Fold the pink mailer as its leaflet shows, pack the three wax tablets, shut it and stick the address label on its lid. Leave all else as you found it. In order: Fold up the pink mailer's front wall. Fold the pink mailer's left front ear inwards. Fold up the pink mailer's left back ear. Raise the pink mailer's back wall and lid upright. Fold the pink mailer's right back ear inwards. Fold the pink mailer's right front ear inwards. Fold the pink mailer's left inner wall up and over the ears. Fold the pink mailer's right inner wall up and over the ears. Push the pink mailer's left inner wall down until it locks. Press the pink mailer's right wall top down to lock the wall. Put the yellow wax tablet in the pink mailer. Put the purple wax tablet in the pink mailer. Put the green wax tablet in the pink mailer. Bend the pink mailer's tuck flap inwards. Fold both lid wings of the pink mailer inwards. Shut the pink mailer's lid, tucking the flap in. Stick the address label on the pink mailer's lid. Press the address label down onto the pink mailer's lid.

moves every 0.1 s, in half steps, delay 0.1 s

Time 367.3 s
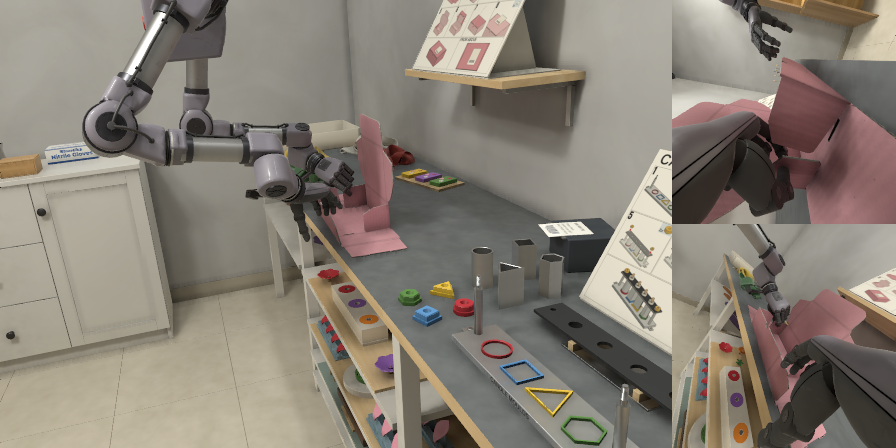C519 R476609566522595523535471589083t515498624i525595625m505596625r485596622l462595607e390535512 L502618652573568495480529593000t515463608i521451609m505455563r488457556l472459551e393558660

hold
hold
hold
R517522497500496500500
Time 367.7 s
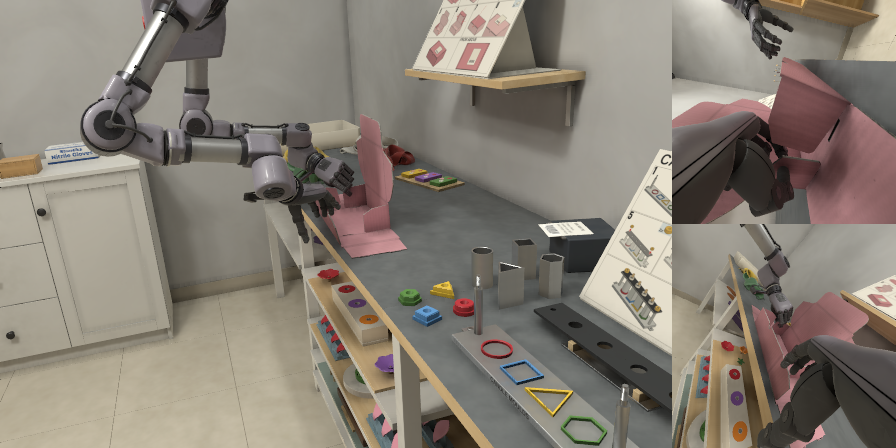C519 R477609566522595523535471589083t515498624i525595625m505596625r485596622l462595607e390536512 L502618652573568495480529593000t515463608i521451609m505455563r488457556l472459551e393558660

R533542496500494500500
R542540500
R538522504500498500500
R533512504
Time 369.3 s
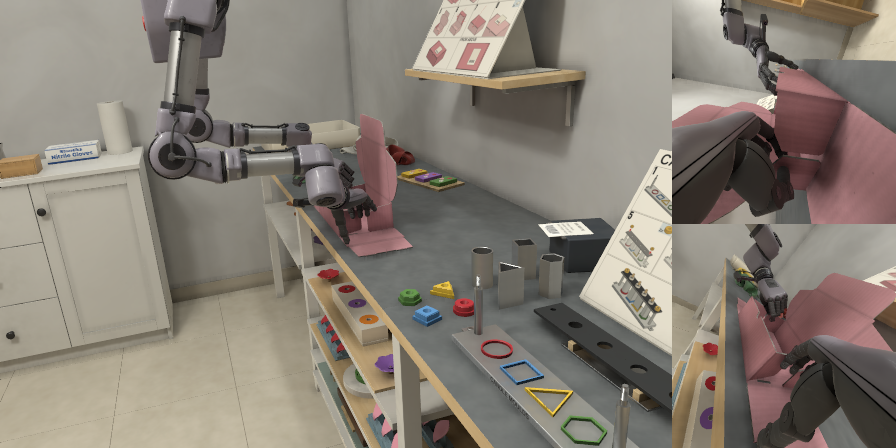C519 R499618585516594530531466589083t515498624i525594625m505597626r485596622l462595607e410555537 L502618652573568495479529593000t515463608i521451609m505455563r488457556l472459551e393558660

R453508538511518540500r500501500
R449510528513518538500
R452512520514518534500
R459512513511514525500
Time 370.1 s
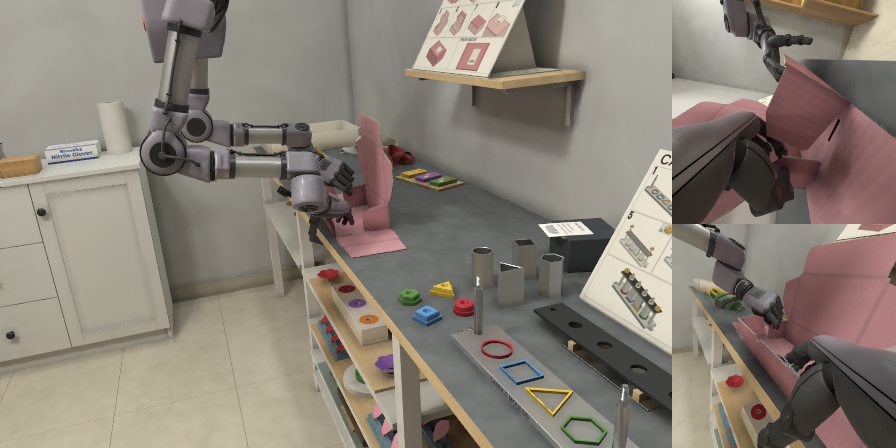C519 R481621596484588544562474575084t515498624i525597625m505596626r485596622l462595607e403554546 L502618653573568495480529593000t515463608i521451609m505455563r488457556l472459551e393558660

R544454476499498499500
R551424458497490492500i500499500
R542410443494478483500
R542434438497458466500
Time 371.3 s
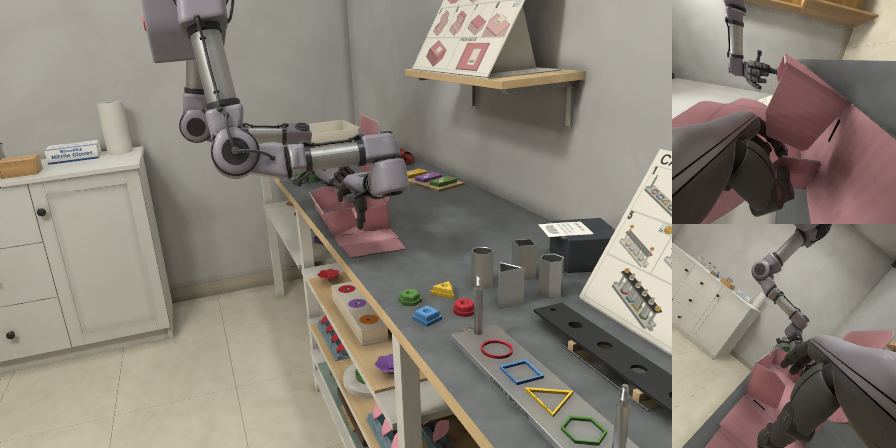C519 R501606579482587546464450579083t515498624i525596625m505596626r485596622l462595607e445556529 L502618653573568495480529593000t515463608i521451609m505455563r488457556l472459551e393558660

hold
hold
Rt517508501i501508498m500504500r500501500
Rt546535495i502521493m500514499r499509499l500502499
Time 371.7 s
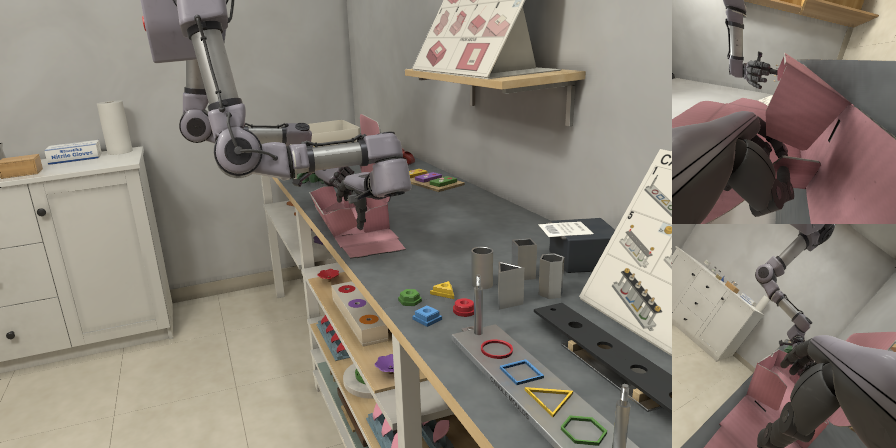C519 R500607579481587546463450579083t515498625i525596625m505596626r485596622l462595607e445556530 L502618652573568495480529593000t515463608i521451609m505455563r488457556l472459551e393558660

Rt557563478i504534484m500535494r498520495l498510495
Rt538581459i504539474m500544485r496537484l496517489
Rt499576454i503527479m500537482r496535481l495522483
Rt483548469m500519487r497526482l496519483
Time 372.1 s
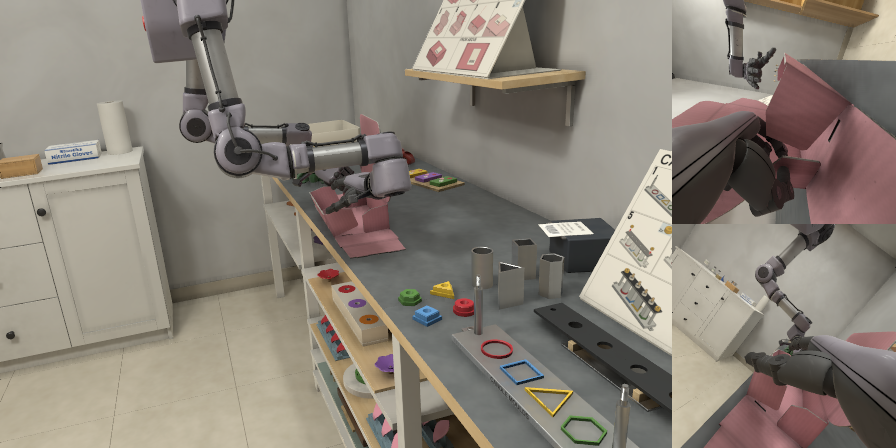C519 R500607579481587546463450579053t578568597i529635606m505636617r482625613l459606601e445556530 L502618652573568495480529593000t515463608i521451609m505455563r488457556l472459551e393558660

Ri501504495m500510491r499512490
Rt493506497m500507493r499506494
R499506501t495503499
R500532508501500496500t496503499
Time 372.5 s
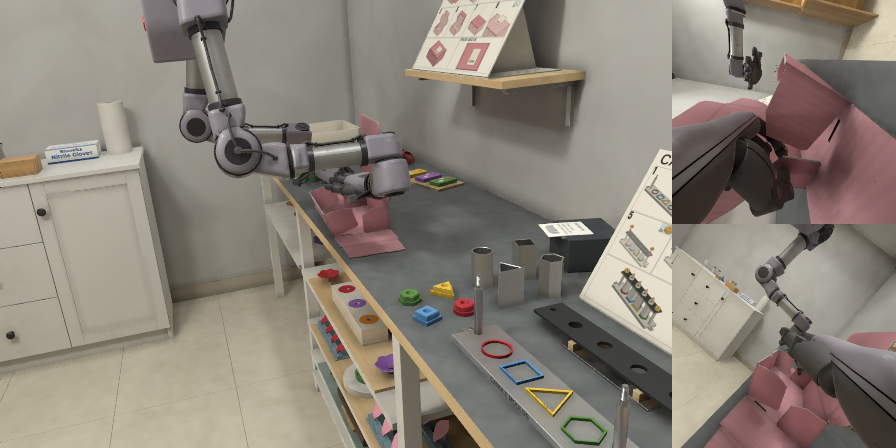C519 R500607579481587546463450579031t560602575i530643597m505652604r480644598l456619589e445556530 L502618652573568495480529593000t515463608i521451609m505455563r488457556l472459551e393558660

R500560517501500493500
R500574520503500492500t498501500
R501572516501502490500
R501554510500502492500t500499500
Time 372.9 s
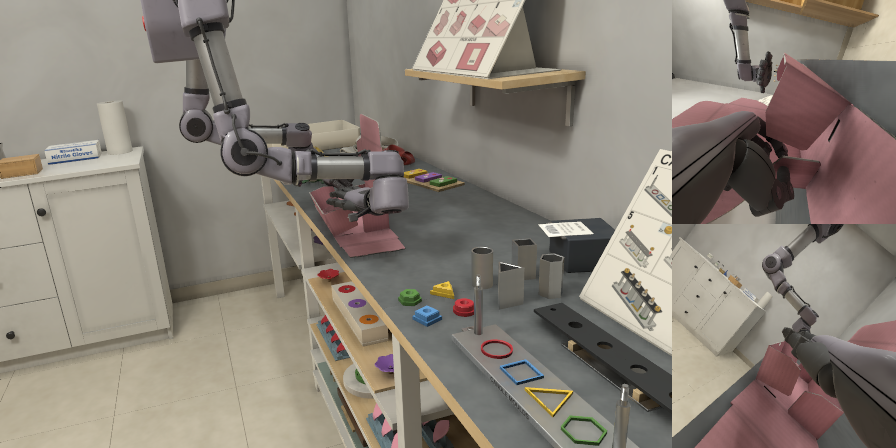C519 R501619583485587548461451578029t556604574i530643597m505653602r480644597l456619589e447557536 L502618652573568495480529593000t515463608i521451609m505455563r488457556l472459551e393558660

R500532503t500499500
R500518500t501500500
R500512500500500500500t500501500
R506508503
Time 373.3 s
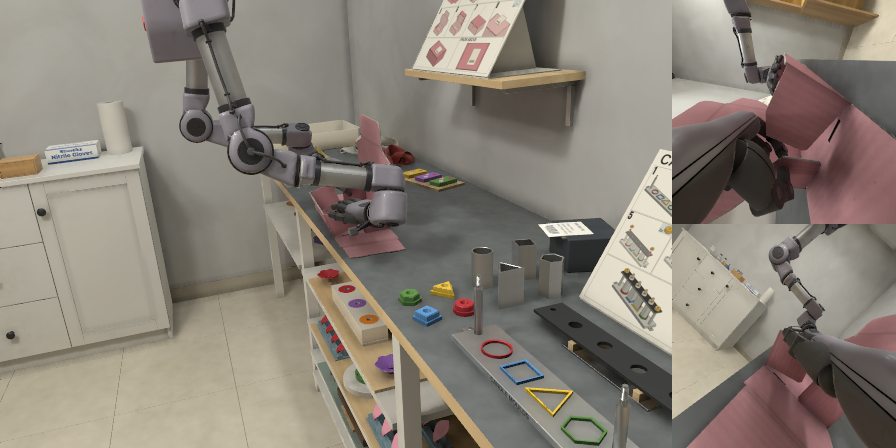C519 R501626584488587547460452578030t556603574i530643597m505653602r480644597l456619589e450557540 L502618652573568495480529593000t515463608i521451609m505455563r488457556l472459551e393558660

R514506506
R517506506t498501500i500499502
R517506506t496501500
R516508504499500501500
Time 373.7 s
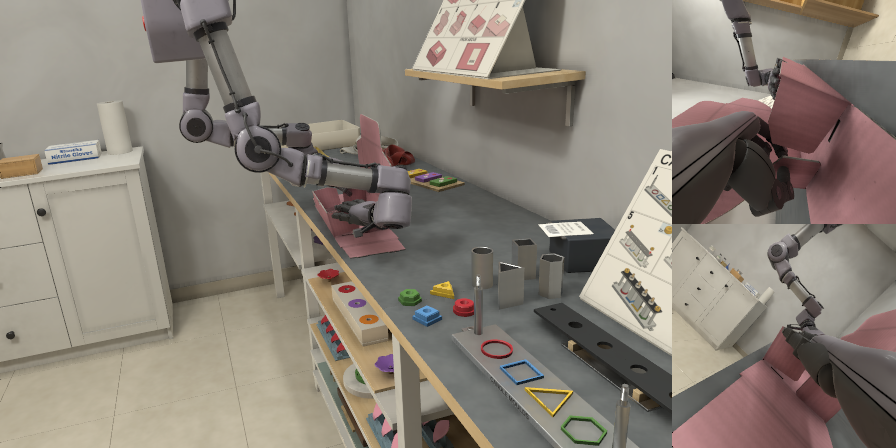C519 R504627585487587548460451578030t555604574i530645595m505653602r480644597l456619589e453557542 L502618652573568495480529593000t515463608i521451609m505455563r488457556l472459551e393558660

R510512504497500506500t500500501i500499502
R503514503497500508500t503499500i500499501
R496514499497500511500l499502497
R494512497i500497503l500501498
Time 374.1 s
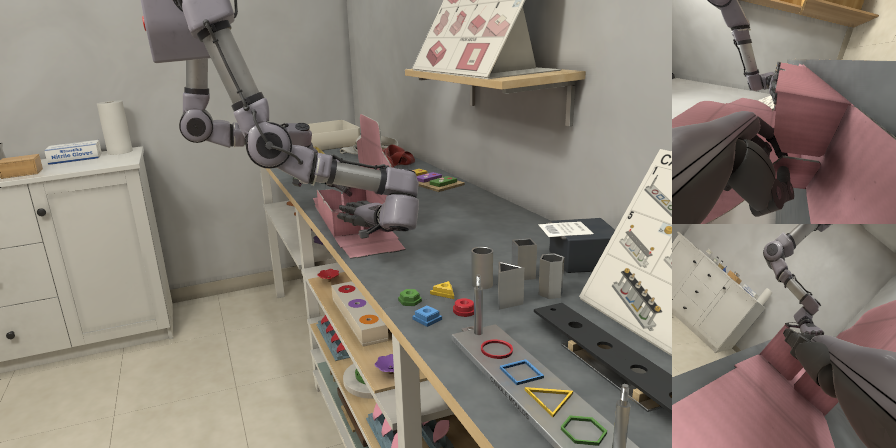C519 R506628586483586548462450578030t555604574i531645595m505653602r480644597l456621587e459555544 L502618652573568495480529593000t515463608i521451609m505455563r488457556l472459551e393558660

R494512497496500504500i500497503l500501498
Ri500497503
Ri500498502
Ri500497503l500500499 Lt506488495i499512492
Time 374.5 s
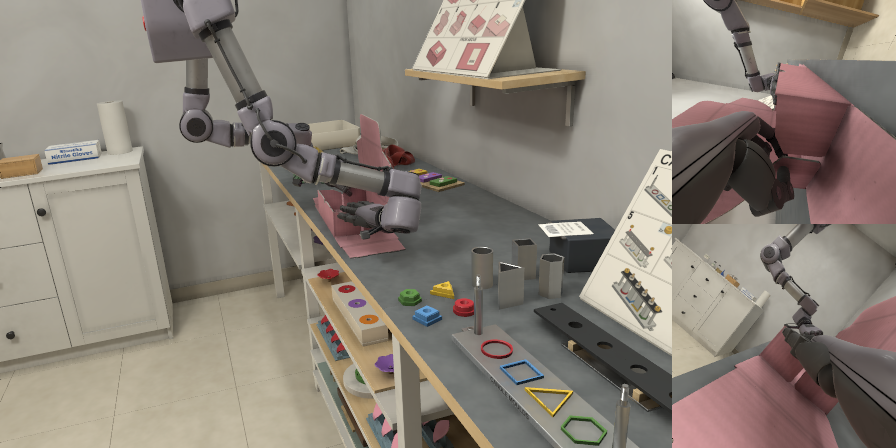C519 R506629586481586548463448577030t556604574i530644596m505653602r480644597l456623585e461555545 L502618652573568495480529593000t515463608i521451609m505455563r488457556l472459551e393558660

Ri500498502l500500499 L499504501t502496498i499504497
Ri500496503l500500498 L500502500t500501500i500500501
Ri500497502l500499498 Li500499500
Ri500496503l500500498 L500500500t500501500i500499500
Ri500498500 Lt500501500i500499500
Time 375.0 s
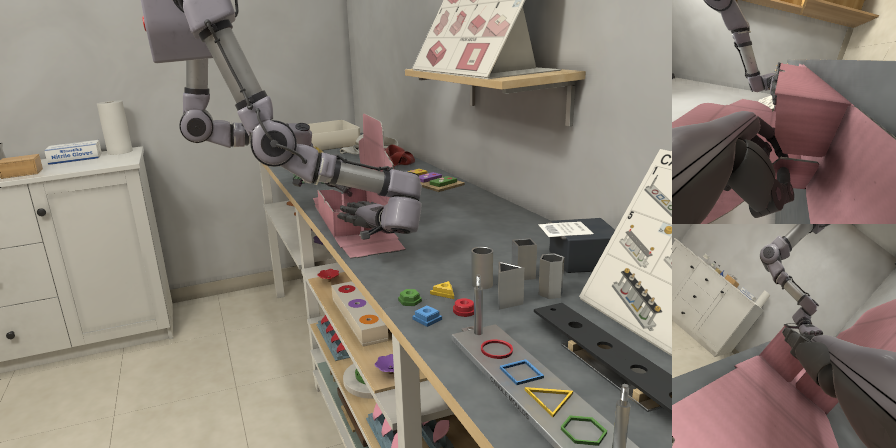C519 R506629585481586548464448578030t556604574i530645596m505653602r480644597l456623584e461555545 L502618652573568494480529593000t515465608i521450610m505455563r488457556l472459551e393558660

Ri500497501l500501498 L496498501t500503500i500497500
Ri500499499 L484490501t501507500i501491500m500501503r500501503l500501502
Ri500500498l500499501 L473476504t500510501i501487500m500501506r500502506l501502505
Ri500503496l500498503 L460464520499502510500t500511502i501486500r500503507l501503505
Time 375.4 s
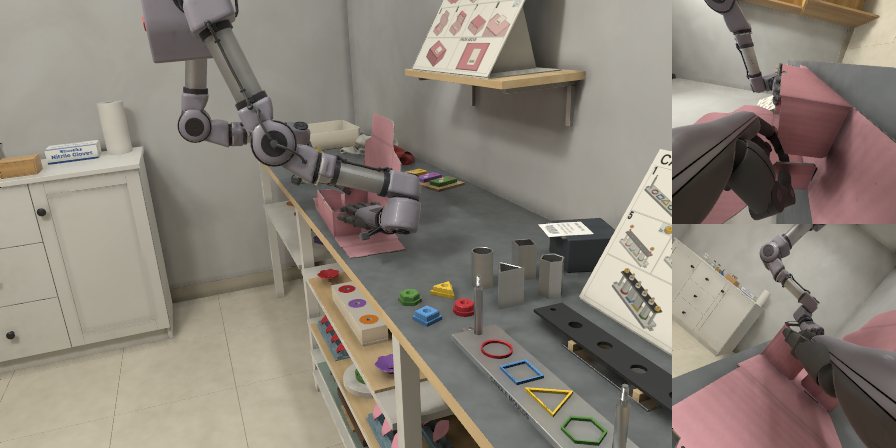C519 R505629585481586547464449578029t556604574i530643595m505653602r480644597l455624580e461555545 L500616653573568494479529593007t515471608i522441610m505456565r488458558l472461553e389558660

Ri500503496 L453456541496502521500t500511501i501487500m500500506r500502506l500502506
Ri500501500l501498504 L463462571491502537500t501510501i501489500m500500506r500501504
Ri500500501 L475472590489502551500t501508500i501492500r500500503l500500503
Ri500498504l501497504 L487490600489498559500t500504499m500500503
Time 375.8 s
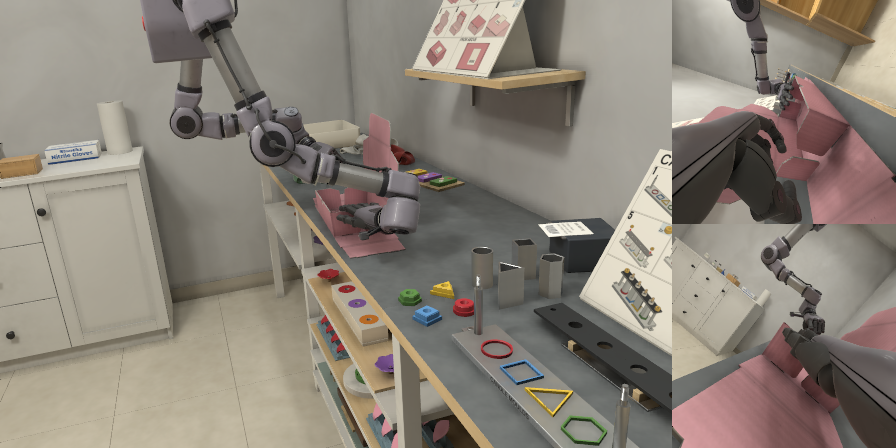C519 R505629585481586547464449578030t556604574i531646592m505653602r480644597l455624582e461555545 L491608666553584489474529592027t516483610i523427610m505456573r489460565l473463559e385555676

Rl501496505 L493512595491496562500t500500499
Rl501496506 L500546574497492557500
Ri500498503l501495506 L507570552504488549500t500498500
Ri500498504l501496505 L508572531506488537500
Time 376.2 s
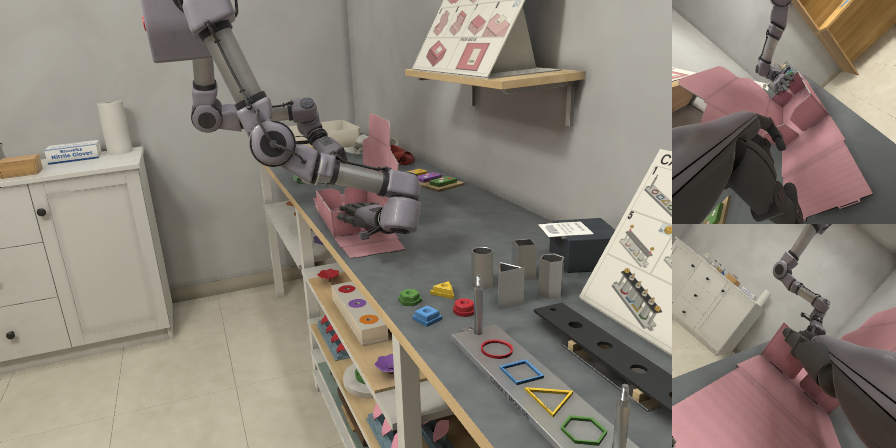C519 R505629586481586547463449578030t556604574i531645594m505653602r480644597l455623583e461555545 L489617682517598488459518589028t516483609i523425610m505456574r489460566l473462559e399556688

Ri500497504l501497504 L506554520506492525500
Ri499495506l501497503 L503528511506496514500
Ri500496505l501497503 L500510503
Ri499496505l501497504
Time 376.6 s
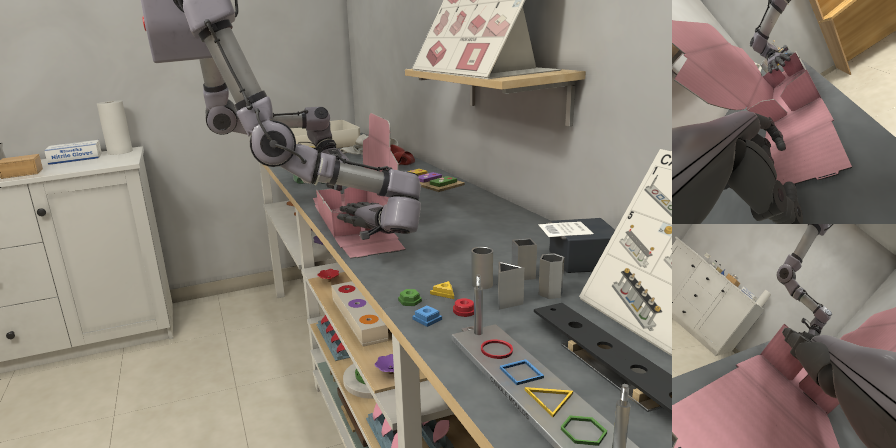C519 R505629585481586548463449578029t556604574i530644596m505653602r480644597l456622585e461555545 L489624685505599491453510588027t516483609i523425610m505456574r489460566l473462559e406557686

Rl501497504
hold
Rl501497504
Ri500497503 L499500501
hold
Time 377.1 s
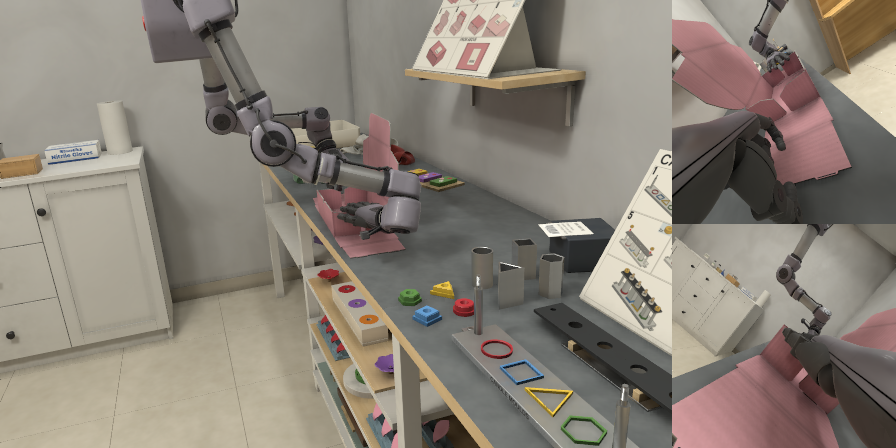C519 R506629585481586548463449578029t556604574i530643597m505653602r480644597l456622585e461555545 L489624685505599491453510588027t516483609i523425610m505456574r489460566l473462559e406557685

Ri500497503
hold
L500498500
hold
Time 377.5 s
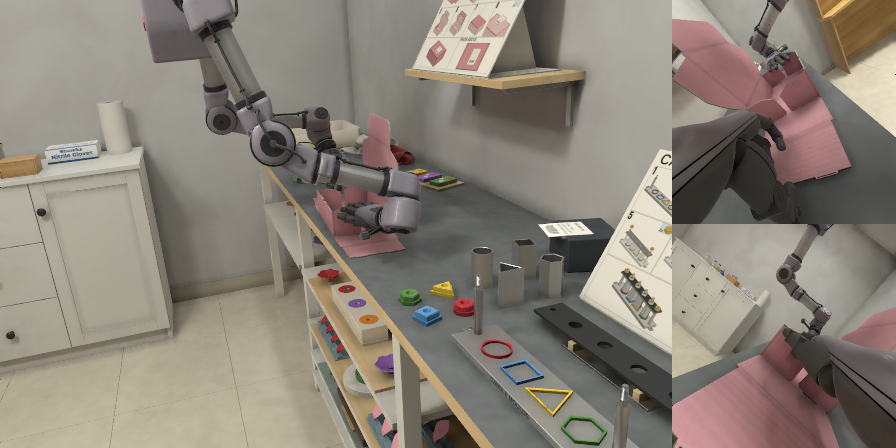C519 R506629585481586548463449578029t556604574i530642598m505653602r480644597l455623584e461555545 L489624685505599491453510588027t516483609i523425610m505456574r489460566l473462559e406557686

Rl501496505 L500506500
Ri500499502 L499520499
L500526497
Rl501495505 L500522497
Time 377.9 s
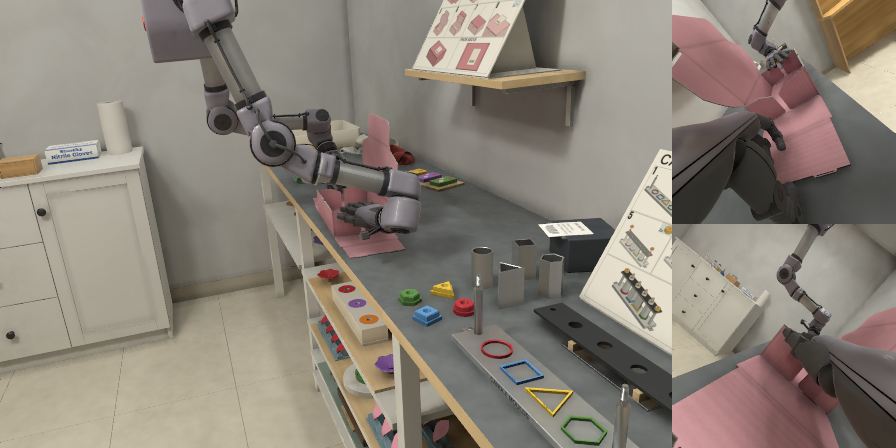C519 R506629585481586548463449578029t556604574i530644596m505653602r480644597l456623584e461555544 L489627685505599491453510588027t516483609i523425610m505456574r489460566l473462559e407557685

Ri500498503l501495505 L501514496
Ri500497504 L499506493
Ri500496504 L500502489
Ri500497504 L499502487
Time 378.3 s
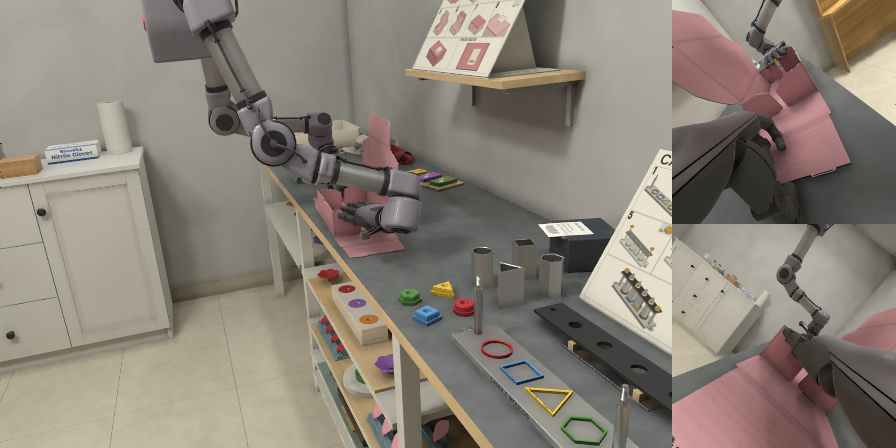C519 R506629585481586548463449578030t556604574i530645596m505653602r480644597l456621586e461555544 L490629683505599491453510588027t515483608i523425610m505456574r489460566l473462559e408558684

L500498489497500500500
R494508500i500498501 L497492492494502497500
Ri499495505 L497486494489502494500
Ri499496504 L497480497483502492500t501497499
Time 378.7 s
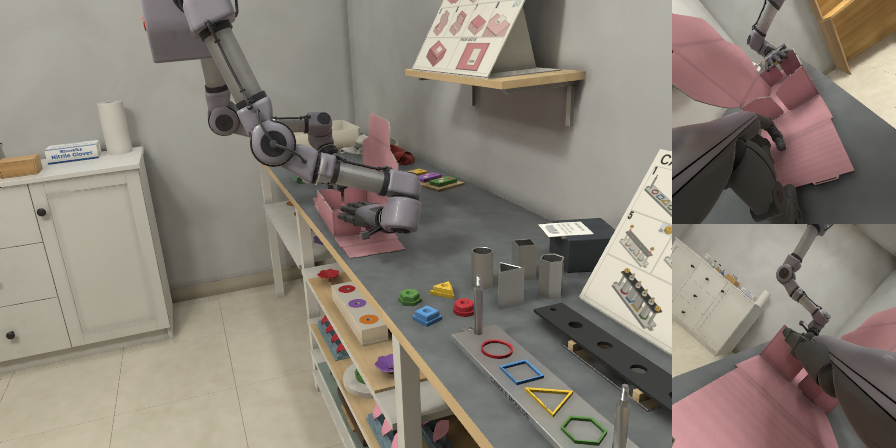C519 R505629586481586548463449578029t556604574i530643597m505653602r480644597l456621586e461555544 L490628682506599489454513588029t515485609i523425610m505456574r489460566l473462559e408558683

Ri500498502 L499472499476504487500
L499464499469506486500t501496499
L497460497466506486500t501496499
L497462497470504487500t501496499
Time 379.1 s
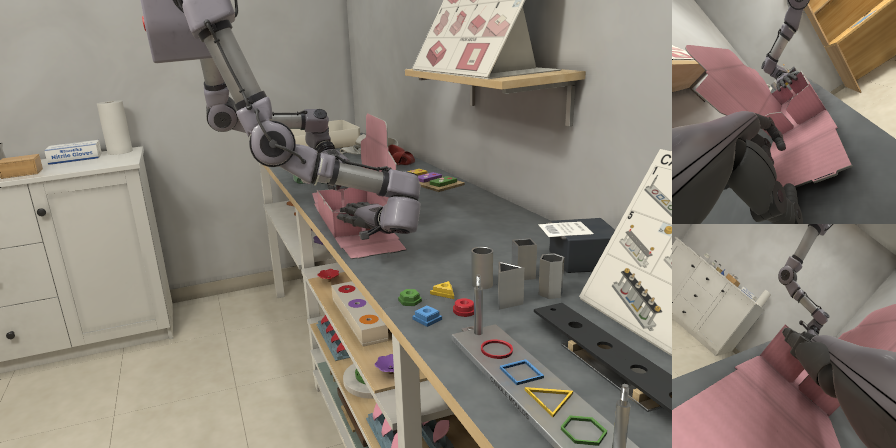C519 R505629586481586547463449578028t556604574i530641598m505653602r480644597l456621587e461555545 L490621681514595471459532585029t515484609i523425610m505456574r489460566l473462559e406555690

Rl501498503 L499470496479502490500t501496499
Ri500499501 L499486496490502496500
Rl500499502 L499496499496502499500t500501500
hold
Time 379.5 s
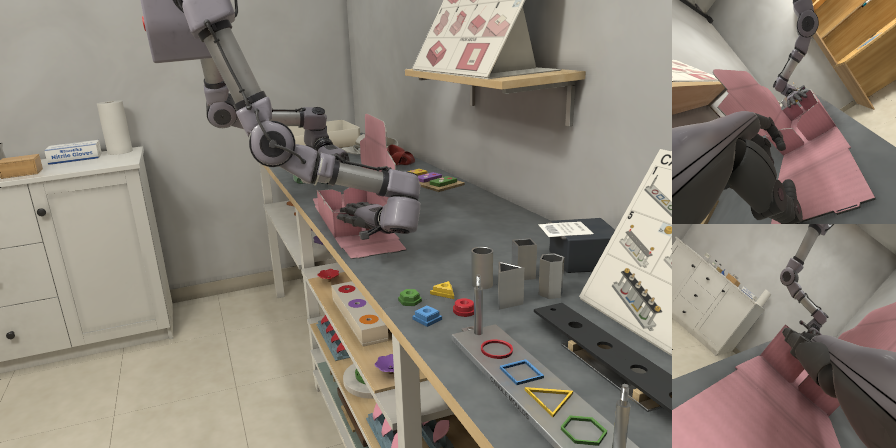C519 R505629585481586547463449578028t556604574i530641599m505653602r480644597l456622586e461555545 L490616680519589459463545581025t516481608i523425610m505456574r489460566l473462559e405553696

Rl500499502
Rl501497503
L500508506507498504500
Ri500501500 L497524514524494513500
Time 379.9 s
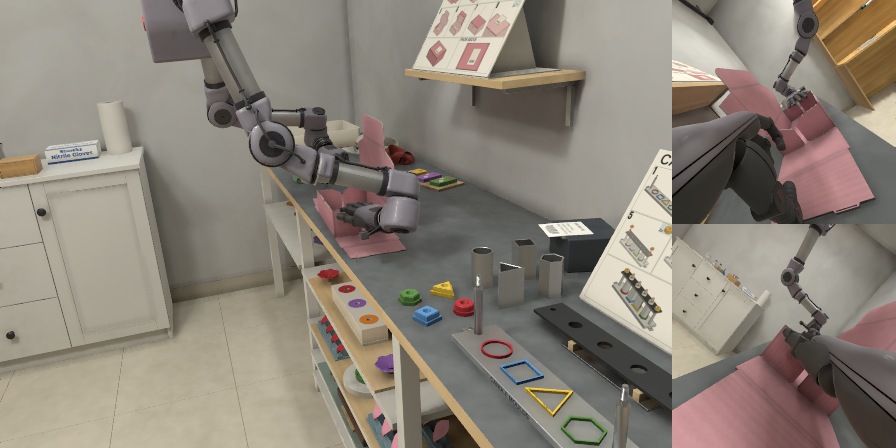C519 R505629585482586548463449578028t556604574i530641599m505653602r480644597l456623585e460555544 L490616680519589459463545581027t516482608i523425610m505456574r489460566l473462559e405553696

Rl501497503 L497534517535492516500
Ri500501499l501498502 L499536513534494514500
Ri500501499l500499501 L500536508530494513500
Ri500499500 L500532503524494513500
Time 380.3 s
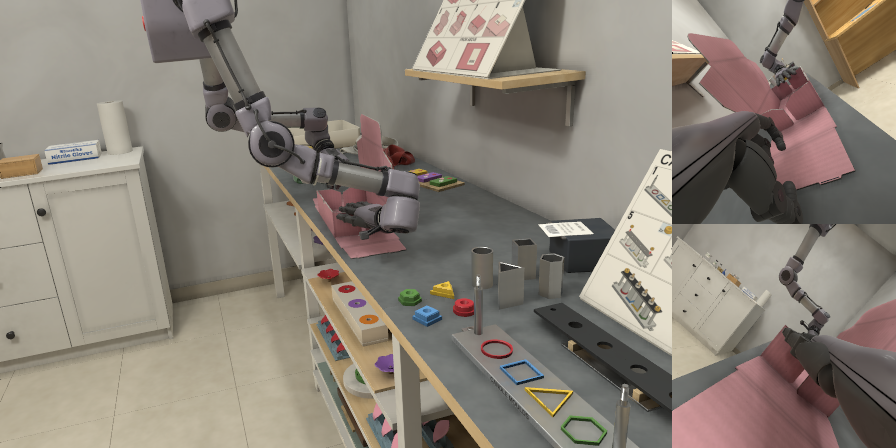C519 R505629585482586548463449577029t556604574i530644597m505653602r480644597l456621587e460555544 L489623684510597480456523587027t516482608i523425610m505456574r489460566l473462559e405555691

L500526500518496510500
Ri500498502l500499500 L501518499
Rl500499500 L501512499
Rl500499499 L501508499
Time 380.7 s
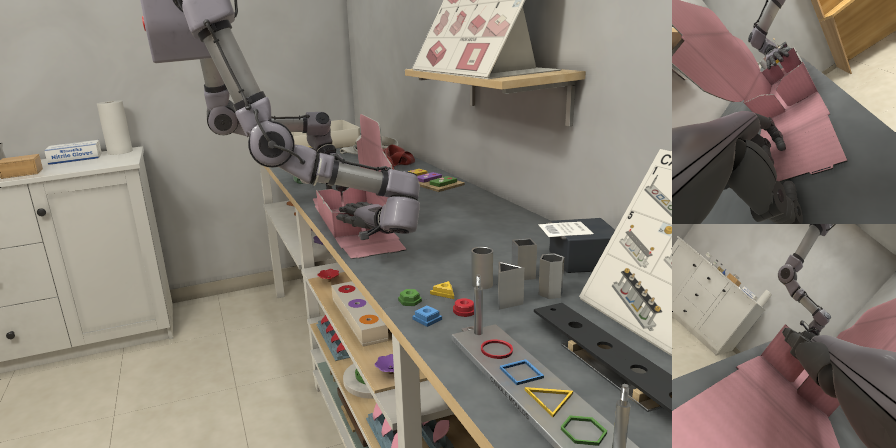C519 R505629585482586548463449578029t556604574i530643596m505653602r480644597l456622586e460555544 L489628684505599490453511587027t516482608i523425610m505456574r489460566l473462559e407557685

Rl500500499 L499506499
Rl500500498
Ri500499502l500501497 Lt499501501
Rl500501496
Ri500498503l500501497 L499504499500500500500
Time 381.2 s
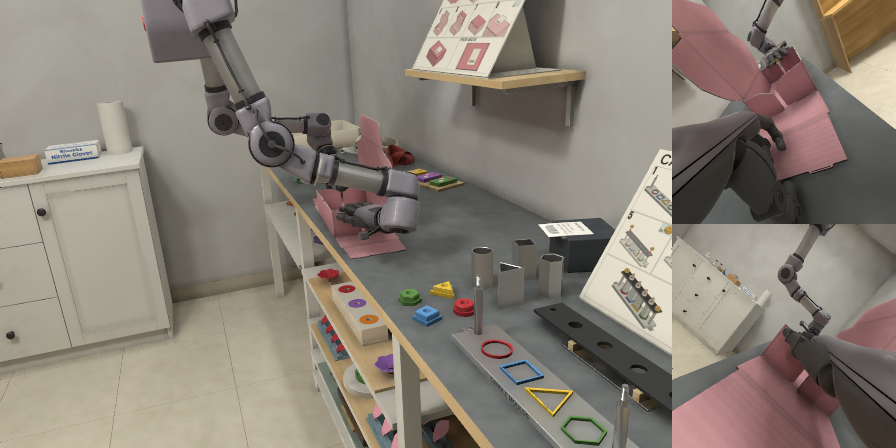C519 R505629585482586548463449578030t556604574i530644596m505653602r480644597l456623585e460555544 L489629684505599491453511587026t516482607i523425610m505456574r489460566l473462559e408557684

Rl500501496 Lt499501502
Ri499496505
Ri499495505l500500498
Rl500499500
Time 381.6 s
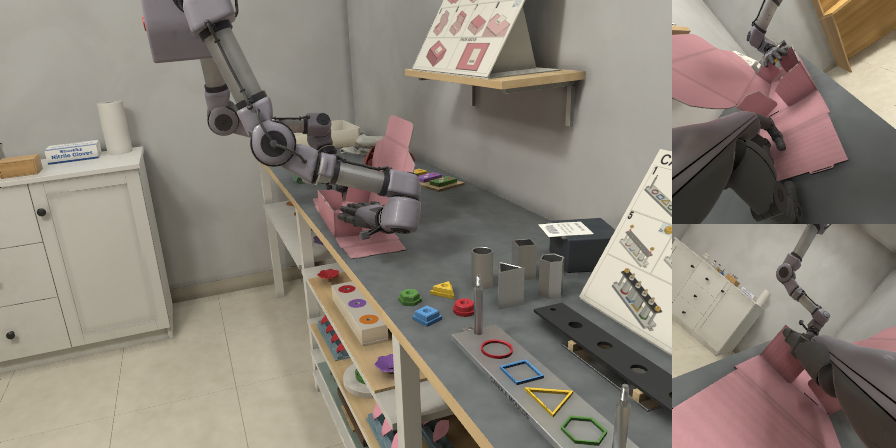C519 R505629586481586547464449578030t556604574i531645595m505653602r480644597l455625580e461555545 L490629684505599491453510587027t516482608i523425610m505456574r489460566l473462559e407558684

Rl500499502 L497504500
Ri500499500
Rl501499503 L499502501
Ri500501499l501498504 L499496501
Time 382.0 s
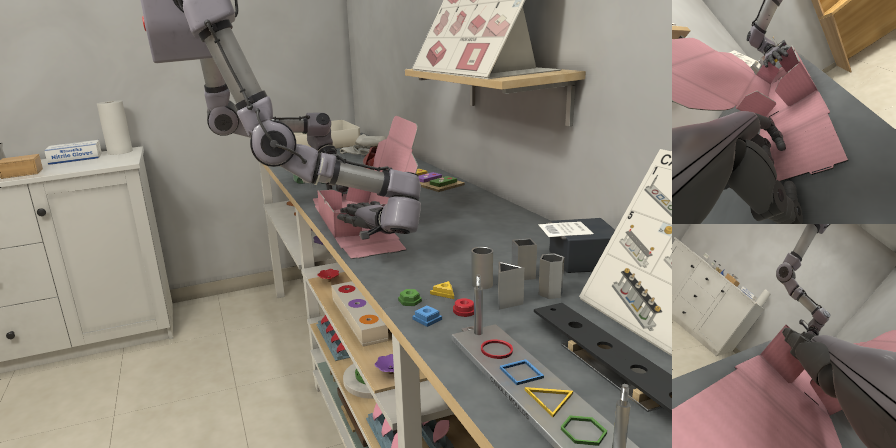C519 R505629585481586547464449578028t556604574i530641599m505653602r480644597l455625579e461555545 L489629684505599491453510587027t516482608i523425610m505456574r489460566l473462559e407558684

L500476497496502496500
Rl501498504 L501432484490508484500
L503398466487512470500t500500499
Ri500498502l501497504 L507392445492514460500
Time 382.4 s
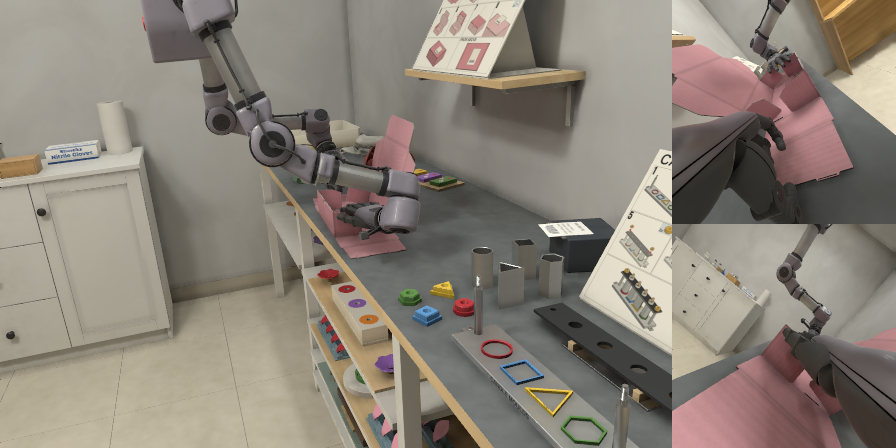C519 R505629585481586547463449578029t556604574i530643597m505653602r480644597l455624581e461555545 L490622682509599488455515588027t515483609i523425610m505456574r489460566l473462559e404557686

Rl501498504 L516416422497512455500
L531456398503510449500
Ri500499502l501497504 L542496393506506452500
Ri500499502l501495507 L550526408506502463500
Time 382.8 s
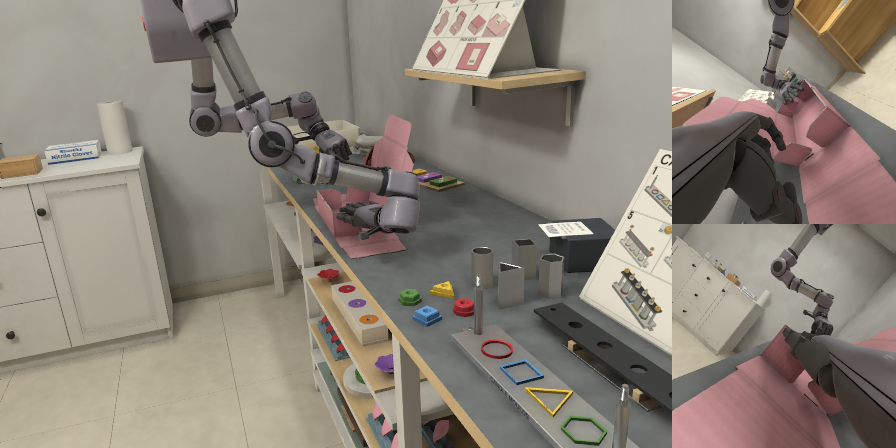C519 R505629586482586548463449578028t556604574i530641598m505653602r480644597l455626580e460555544 L495605667539591485470528591027t515483608i523425610m505456574r489460566l473462559e395557678

Ri500499501 L547540436506500475500
Ri500500501l501495506 L538540467
Ri500501499l502494507 L524532490
L511516500
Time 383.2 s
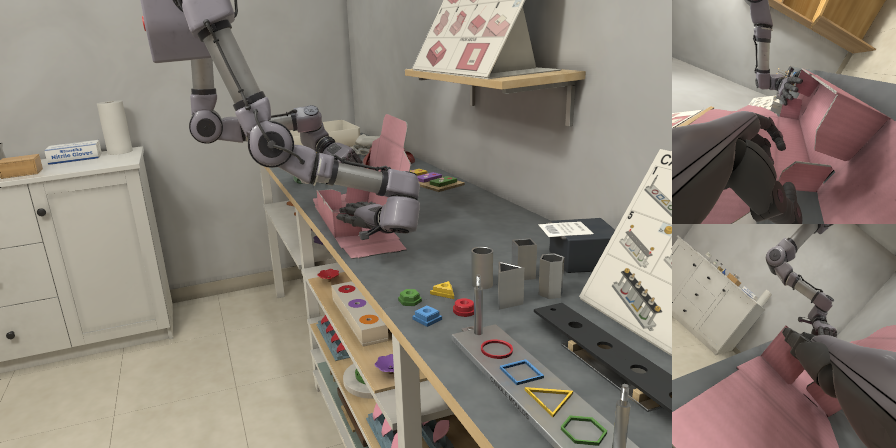C519 R505629585482586548462449578029t556604574i530642598m505653602r480644597l455624584e460555544 L505611652555582488477530593027t515483608i523425610m505456574r489460566l473462559e401559660

Ri500497503
Ri500499500
Rl501498502
Ri500500499
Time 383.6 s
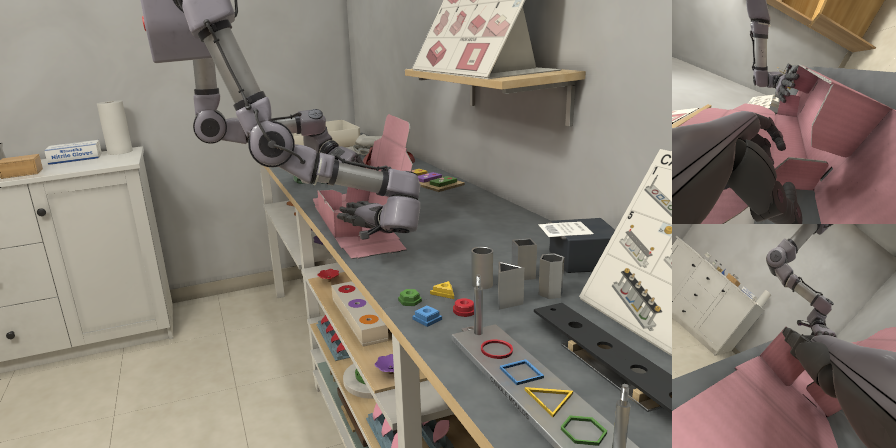C519 R505628585482586548463449577029t556604574i530643598m505653602r480644597l456621587e460555544 L507613652555582488477529593027t515483608i523425610m505456574r489460566l473462559e402560660

Ri500500499
Ri500500499
Ri500500498 L500500503
Ri500500498
Ri500496502l501499501
hold
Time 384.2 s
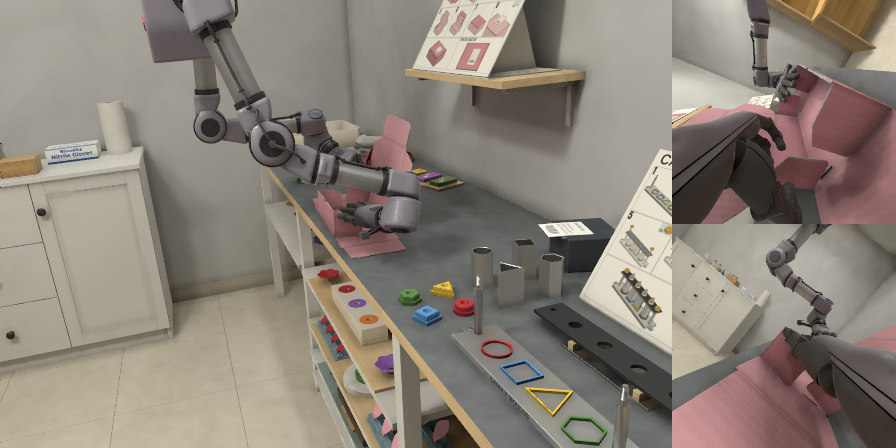C519 R505629585482586548463449578029t556604574i530644597m505653602r480644597l456621587e461555544 L507613652555582488477530593027t515483608i523425610m505456574r489460566l473462559e403560660

Ri500498500
Ri500501497l501498503 L499500501
hold
Ri500500501l501498503
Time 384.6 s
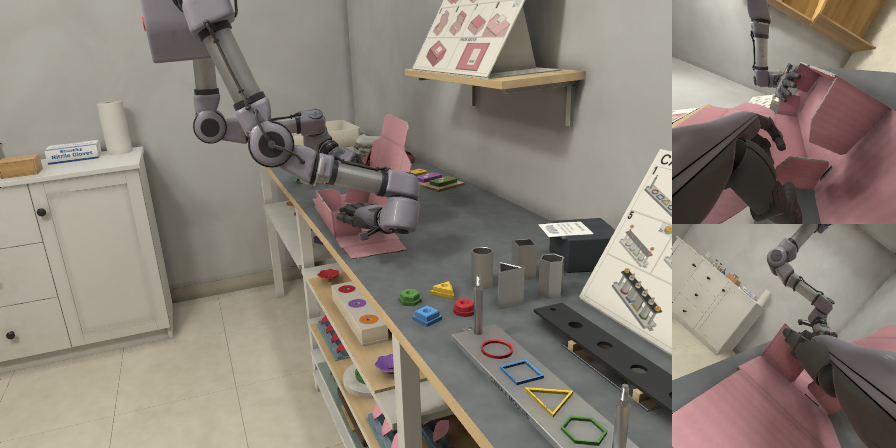C519 R505629585482586548463449578028t556604574i530641597m505653602r480644597l456622585e460555544 L506613652555582488477529593027t515483608i523425610m505456574r489460566l473462559e403560660

Rl501498502
Ri500501501l501499502 Lt501497500i500501500
L499500501501500499500t500494500i499505500
Rl501498503 L497502500t500494500
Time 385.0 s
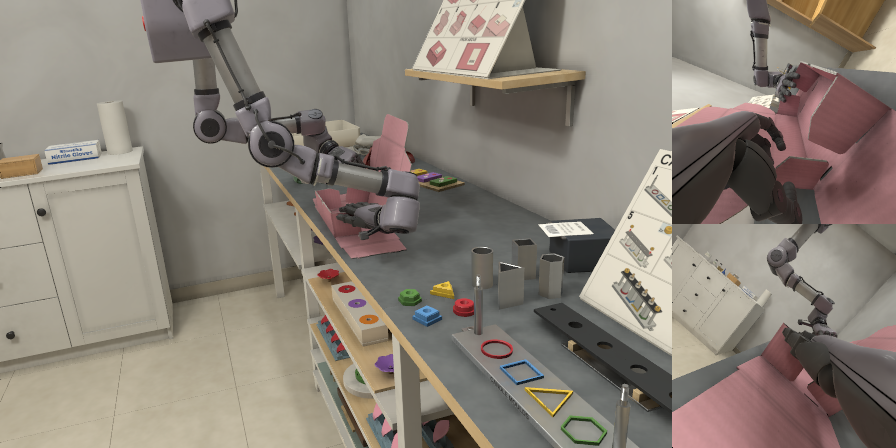C519 R505629585482586548463449578029t556604574i530643596m505653602r480644597l456623584e460555544 L507613653555582488477529593026t515482608i523425610m505456574r489460566l473462559e402560660

Ri500500501l501497503 L496502501500498497500i500505500
Rl501498503 L496502501500498497500t500498500i499505500
Rl501498503 Li499505500
Ri500499501 L497500500501498499500t500499500i499505500
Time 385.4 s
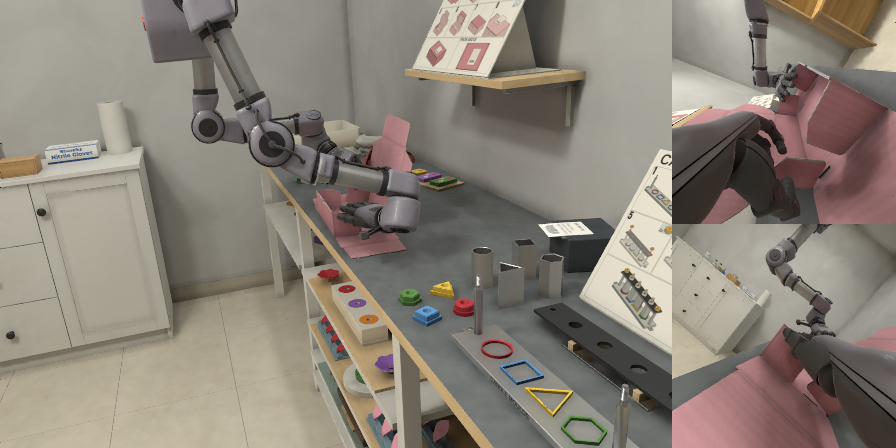C519 R505629585482586548463449578030t556604574i531645595m505653602r480644597l455624584e460555544 L506614653557581489476529593017t515476609i523432610m505456574r489460566l473462559e401559660

Ri500499502l501496505 L497500500t500498500i499505500
Ri500498503 Lt500497500i499505500
Ri500498502l501496504 Lt500496500i499505500
Lt500496500i499505500
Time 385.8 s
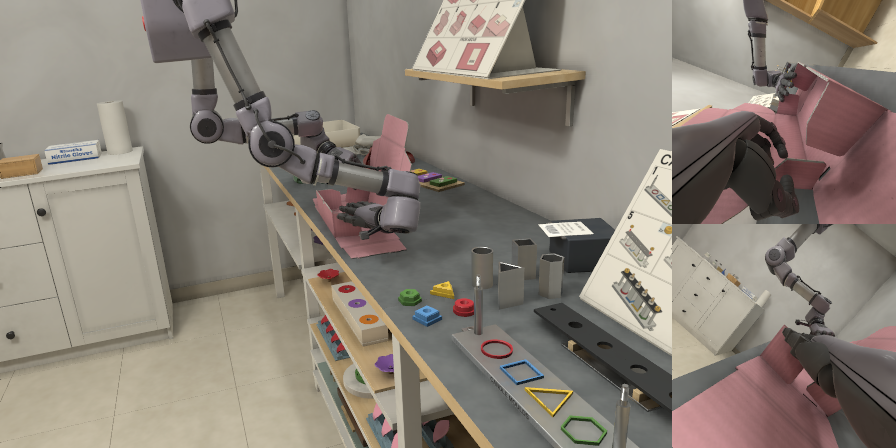C519 R505629585482586548463449578030t556604574i531645595m505653602r480644597l456622585e460555544 L506614652557581490476529593012t515474609i522439610m505456574r489460566l473462559e400559659

Rl501498502 Lt500496500i499505500
Ri500499501l501499502 Lt500496500i499505500
Rl501498502 Lt500496500i499505500
Rl501498503 Lt500496500i499506500
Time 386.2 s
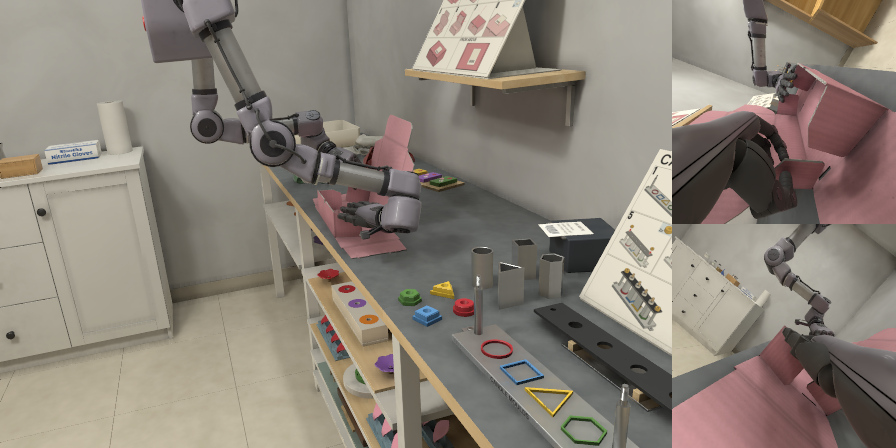C519 R506628585482586548463449578029t556604574i530643598m505653602r480644597l456622585e461555544 L506614652557581490476529593003t515469609i522445610m505456574r489460566l473462559e400559659

R496508501496500496500i500500499 Lt500496500
R500504503499500487500i500500499 Lt500495499i500503499
R501502504500498483500i500500498l501498502 L492504500501500493500t500495499
R501502504500498486500i500500497 L486508497503498486500t500499499i500502499
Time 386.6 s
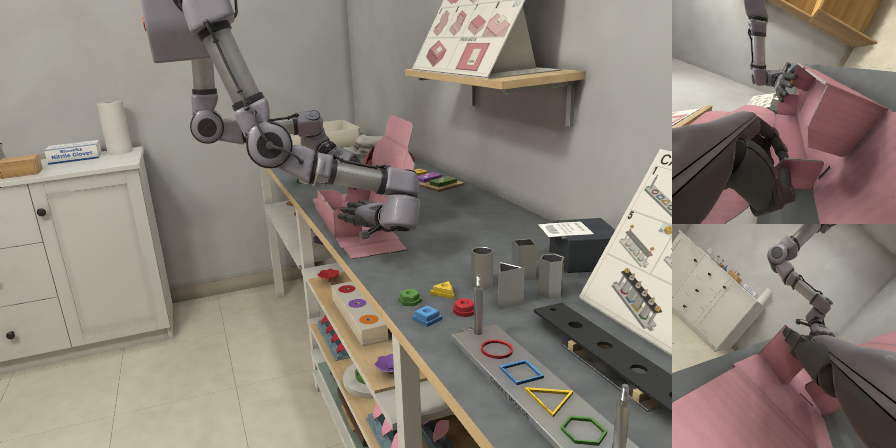C519 R507628585487586549460450577029t556604574i530642598m505653602r480644597l456621587e459555544 L506614652558581490476529593000t515465609i521450610m505456574r489460566l473462559e400559659

R499502501499500490500i500501496 L477514497503494483500t501495497i499507496m500500499r500500499l500500499
Ri500502496l500502498 L479514496504492482500t502490495i499512492m500500497r500500497l500500497
Ri500501499 L482514496504494484500t503486493i499514490
R500500500500500500500l500502498 L484514496503498489500i499513491m500500497r500500497
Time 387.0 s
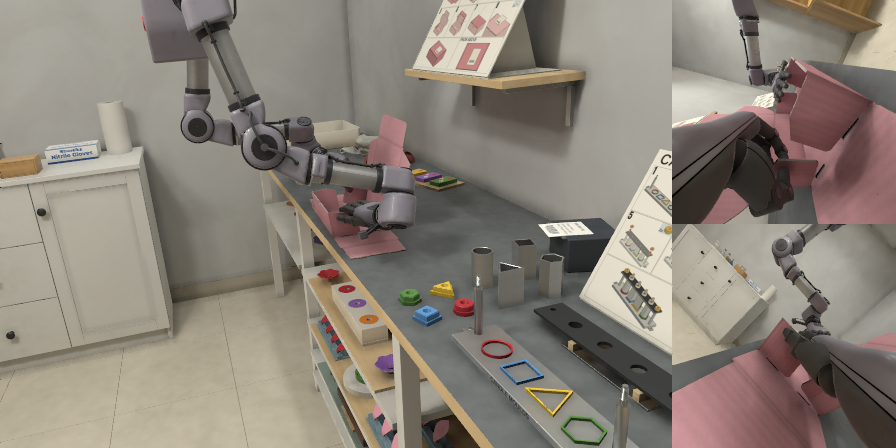C519 R507628586491587548457453577030t556604574i530644594m505653602r480644597l456621587e457556543 L502616652568573495476529593000t514464608i521451609m505456572r489460564l473462557e394558658

R496504499499500510500i500498503 L490512499t504485493i499514490m500500497r500500497l500500498
R490508499497500520500 Lm500500497l500500498
R489510497494500525500 Lm500500497r500500497l500500498
R489510497493500524500i500499502 Lm500500497r500499497l500499498
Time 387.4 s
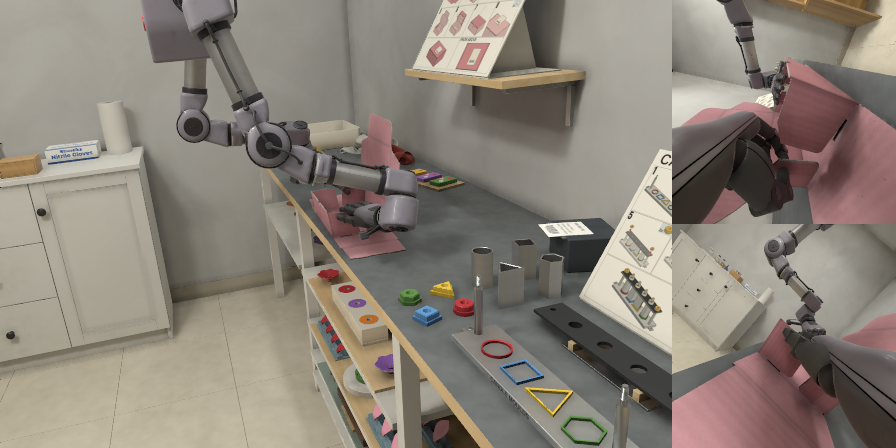C519 R506629586484587547462450578029t556604574i530643596m505653602r480644597l456622585e459555544 L501617652571571496476529593000t514464608i521451609m505456568r489460561l473462555e391558658

R489512497493500521500i500499502
R490512499496500518500 Lt504485492m500500497r500499498l500499498
R494512500494500514500i500500501
Rl501497504 Lm500499497r500499498l500499498
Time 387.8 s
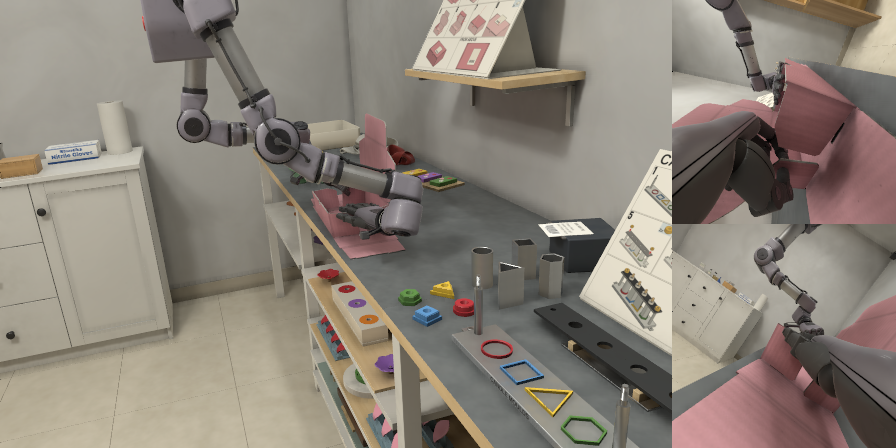C519 R504629585473585546467447578029t556604574i530643597m505653602r480644597l455626580e464554546 L501617652570571496476529593000t514464608i521451609m505456565r488459557l473461552e392558658

hold
R494512503i500499500l501496505
Ri500499501l501496506
Ri500500499l501495506
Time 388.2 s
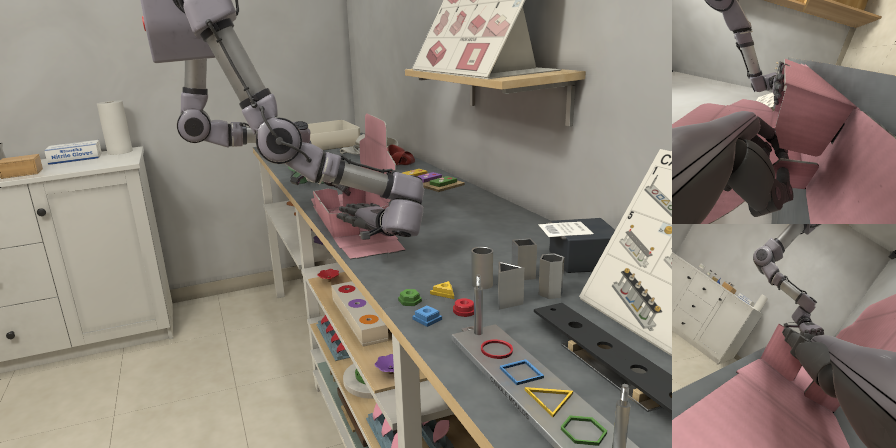C519 R504629585473585546467447578029t556604574i530643597m505653602r480644597l455625581e464554546 L501617652570571496476529593000t514464608i521451609m505455563r488458556l472461551e392558658

Ri500500501l501495507
Ri500499501l502494508
hold
Rl502493509 L499502501
